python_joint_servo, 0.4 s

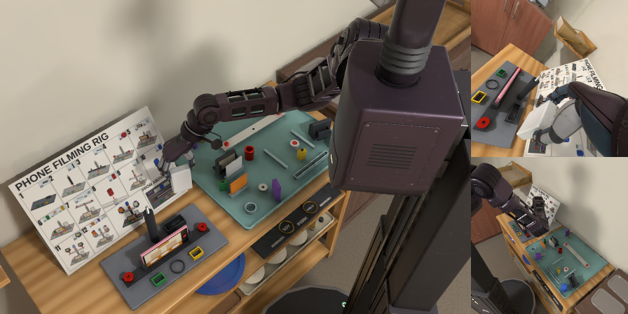R joints 12 33 -23 94 41 -56 -11, 479 -178 209, 0 1 -100, 86 51 0, 50, tips 13 6 104, 20 69 105, 5 69 105, -8 36 47, -18 35 42. Torso joints 903. Base. Camera 218 584 1184, 9 -65 -76, -99 -13 -1
arm.servo_j([0.215, 0.569, -0.407, 1.639, 0.720, -0.974, -0.187])
arm.gripper.move(0.050)
arm.move_thumb(0.013, 0.006, 0.104)
arm.move_index(0.020, 0.069, 0.105)
arm.move_middle(0.005, 0.069, 0.105)
arm.move_ring(-0.008, 0.036, 0.047)
arm.move_little(-0.018, 0.035, 0.042)
torso.move(0.903)
base.move(0.000, 0.000, 0.000)

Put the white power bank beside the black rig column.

arm.servo_j([0.216, 0.570, -0.409, 1.642, 0.719, -0.975, -0.183])
arm.gripper.move(0.035)
arm.move_thumb(0.014, 0.024, 0.103)
arm.move_index(0.019, 0.061, 0.105)
arm.move_middle(0.005, 0.059, 0.103)
arm.move_ring(-0.009, 0.035, 0.047)
torso.move(0.859)
